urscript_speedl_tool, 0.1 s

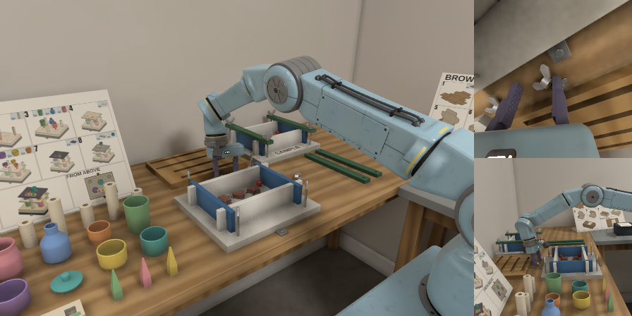R -56 432 896, 5 98 -17, -95 0 -31, 47. Camera 1251, 0 39 92, 100 1 0

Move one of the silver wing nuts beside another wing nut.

speedl(in_tool([-0.012, -0.035, -0.009, 0.00, 0.00, 0.00]), a=5)
rq_move(88)
